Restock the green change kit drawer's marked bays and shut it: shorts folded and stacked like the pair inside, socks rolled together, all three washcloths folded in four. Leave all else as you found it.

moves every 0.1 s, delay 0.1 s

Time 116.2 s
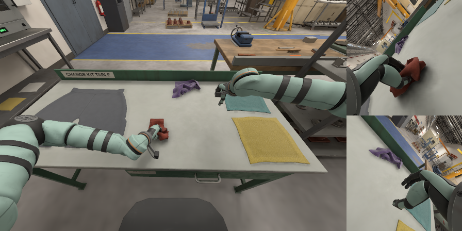C549 R557597357500600509502491600043t512511604i518568605m503568605e612543281 L481633329511595530465532412008t514469603i518448606m502448604e399568293 E500542

L498505485496500501500
L498505480495500502500t504468481e501501500
L498505477495499502500e501502500
L498504477495499502500
L499503478494499501500
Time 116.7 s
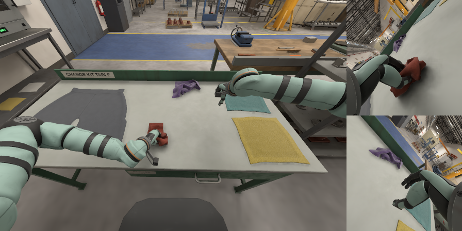C549 R557597357500600509502491600043t512511604i518568605m503568605e612543281 L480632320509596526466527410008t514469603i519448606m504448605e398569292 E500542

L499503480494499501500
L499502481494499502500i497528486
L499501484495500502500
L499500487495500502500
L499499490495499502500t504467481e503495504
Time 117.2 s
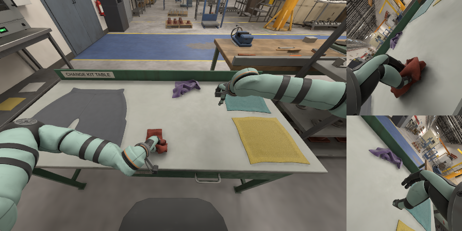C550 R557597356500600509502491600043t512511604i518568605m503568605e612543280 L479632311507598518466519408008t514469603i519449606m504449604e398570291 E500542

L499498493494499502500
L499496496492499503500
L500495499489499503500
L500493501487499504500t504466480m500513494
L500491502486499505500
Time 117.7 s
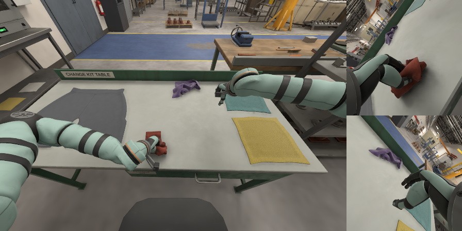C550 R557597356500600509502491600043t512511604i518568605m503568605e612543280 L479630308502600503468504405008t514470603i518450605m504450604e400566294 E500542

L500489504485499505500i498527486
L501489504485498504500t504465480
L501490504486498504500i498527486
L500491505486498504500
L500492505485498504500
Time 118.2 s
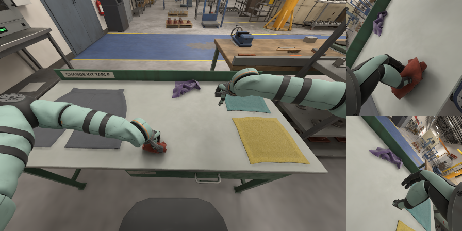C550 R557597356500600509502491600043t512511604i518568605m503568605e612543280 L479625310493597476471475407007t514471604i517451605m504451604e404554298 E500542

L500493505485498504500t505464479i498527486m500512495
L500493507486498503500
L500494508486497503500t505463479
L500495508485497504500i498527486m502512494
L500495508485498504500t505462478m502512494
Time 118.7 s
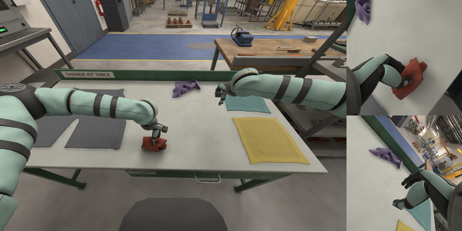C550 R557597356500600509502491600043t512511604i518568605m503568605e612543280 L479622313488586450478448417007t513472604i518452605m502452604e409549300 E500542

L499496509486498503500t505461478
L499498509486497503500i498527485
L500499510488496503500
L500501511491496502500t505460477
L499503513493496501500m499512494
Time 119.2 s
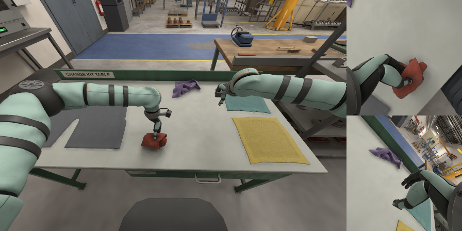C550 R557597356500600509502491600043t512511604i518568605m503568605e612543280 L480620318486569429487428432007t513473605i518453605m505453604e417549303 E500542

L498505515493495501500
L498506516494495501500
L499506515494495501500i498527485
L499505514496495501500
L499504514499496500500t506459476
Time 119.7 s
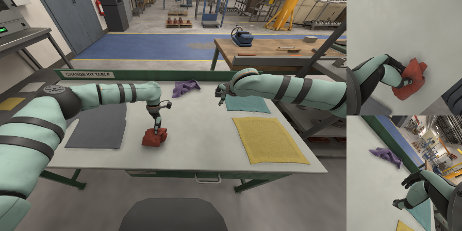C550 R557597356500600509502491600043t512511604i518568605m503568605e612543280 L480624327492559420494419441006t513473605i518454605m501455604e424554305 E500542

L499504513501497500500
L499504512501497500500t506458476
L499503510500497500500
L499502508500497500500i498527485
L499501505
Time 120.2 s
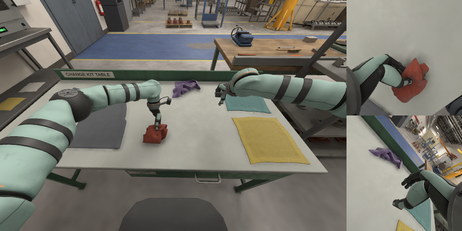C550 R557597356500600509502491600043t512511604i518568605m503568605e612543280 L480626334497559419498419442006t513473605i517454605m501455604e430557306 E500542

L500500502m503511495
hold
hold
Lt506457476i498528485m504511494
hold
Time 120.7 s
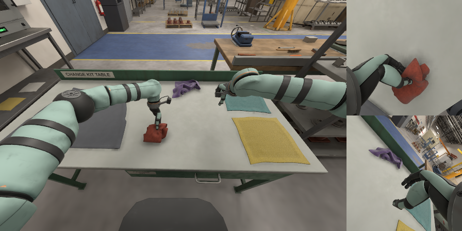C550 R557597356500600509502491600043t512511604i518568605m503568605e612543280 L480627336498559419498419441006t512473605i518454606m501455604e431558306 E500542

L499499499500499500500m502512493
Li498528484
Lt506456475m497512494
hold
hold
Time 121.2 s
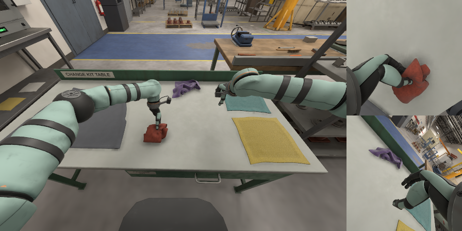C550 R557597356500600509502491600043t512511604i518568605m503568605e612543280 L480627336499559419499419441006t513474606i517455606m503455604e431558306 E500542

Li498528484
Lt506455475
hold
Li497529484
Lt506455474m503512494
hold
Lt506454474i497529483
hold
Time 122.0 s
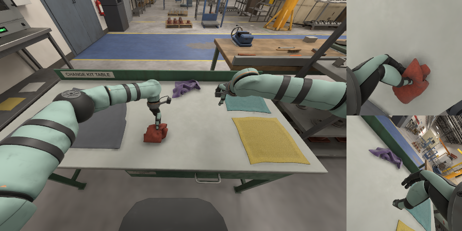C550 R557597356500600509502491600043t512511604i518568605m503568605e612543280 L480627336499559419499419441006t513474606i518455606m504456605e431558306 E500542

Lm500513492
L499500499
L499502499
L499502498m501513493
hold
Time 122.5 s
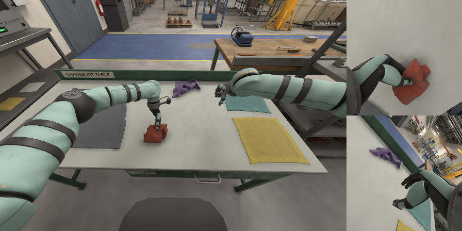C550 R557597356500600509502491600043t512511604i518568605m503568605e612543280 L480628336499559419499419441006t513474606i518455606m503456605e431559306 E500542

hold
hold
hold
L499499499506500500500t505458477i497525486m500510494
L499499500513500500500t502476490i499509495m500499498
L499498500515500500500t500500497i500490499m500486500
